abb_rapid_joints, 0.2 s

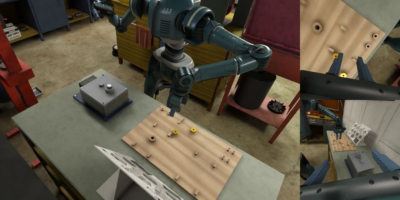R joints -1 43 34 135 -59 82 -57, 307 -213 347, 26 93 -25, 90 -14 41, 110. L joints 71 89 -86 123 -97 72 -27, 339 367 109, 6 -9 -99, -88 -47 -1, 36. Torso joints 475. Base. Camera 869 782 800, -49 -54 -69, -76 65 3
T_ROB_R: MoveAbsJ [-1.0,43.0,34.4,135.1,-59.2,82.3,-56.8], vmax, fine, tool0;
T_ROB_R: g_MoveTo 110.0;
T_ROB_L: MoveAbsJ [70.7,88.7,-85.8,123.2,-96.7,71.8,-27.0], vmax, fine, tool0;
T_ROB_L: g_MoveTo 36.5;
Set_torso [475.1];
Set_base [0.0,0.0,0.0];

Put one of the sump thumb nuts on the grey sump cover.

T_ROB_L: MoveAbsJ [68.4,94.2,-86.6,121.5,-96.3,70.4,-24.9], vmax, fine, tool0;
